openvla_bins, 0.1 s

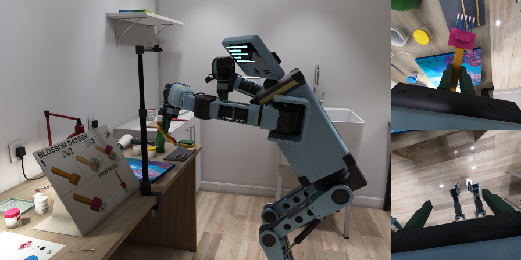R 137 -110 1578, 1 97 23, 26 -22 94, 110. L -158 4 1664, -20 98 4, 68 17 -72, 17. Base. Camera 556, -1 -97 -23

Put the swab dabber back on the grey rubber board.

128 128 128 128 128 128 255 133 134 140 146 117 110 0 128 128 128
